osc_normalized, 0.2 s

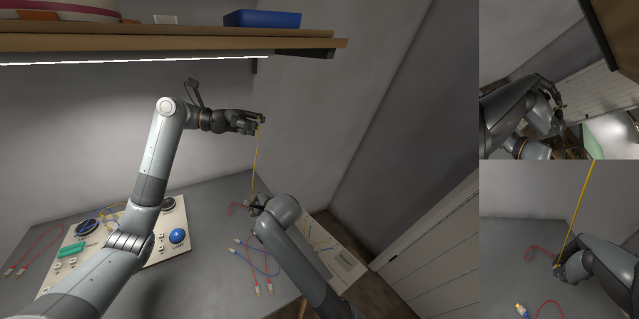R 511 -50 948, 6 37 -93, 97 -23 -3, 0, tips 16 41 123, 24 57 125, 6 47 122, -13 42 57. L 526 -53 1300, -63 -77 0, -75 61 24, 1, tips 17 -33 107, 25 -56 109, 6 -44 65, -13 -42 58. Base. Head 0 36. Camera 138 0 1471, 81 0 -59, 0 -100 0

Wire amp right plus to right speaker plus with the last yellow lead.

[0.000, -0.001, -0.009, 0.000, 0.000, 0.000, 1.00, 0.007, -0.004, 0.007, -0.003, -0.008, -0.002, 0.000, 0.000, 0.000, -0.001, 0.008, -0.007, 0.000, 0.000, 0.000, 0.000, 0.000, 0.000, 1.00, 0.000, 0.000, 0.000, 0.000, 0.000, 0.000, 0.000, 0.000, 0.000, 0.000, 0.000, 0.000, 0.000, 0.000, 0.000, 0.000, 0.000]
